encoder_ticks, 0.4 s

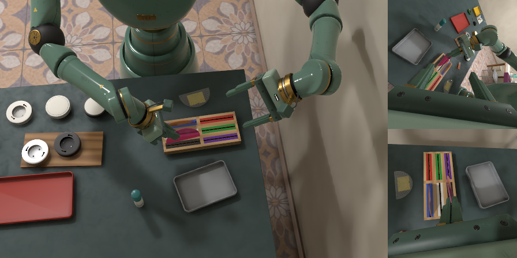R joints 68 5 -67 65 -124 76 -82, 539 100 94, 1 59 -81, 94 26 21, 0. L joints 64 54 -41 81 -96 101 -51, 537 268 256, 7 -79 -61, -67 -49 56, 80. Torso joints 327. Camera 1023 151 1191, -42 0 -91, -2 100 1
2816,2100,1286,2787,633,2915,1116,0,2774,2660,1579,2973,954,3198,1472,80,327

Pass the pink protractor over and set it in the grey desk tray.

2797,2150,1295,2892,628,2827,1024,0,2736,2617,1575,3003,939,3126,1525,80,327
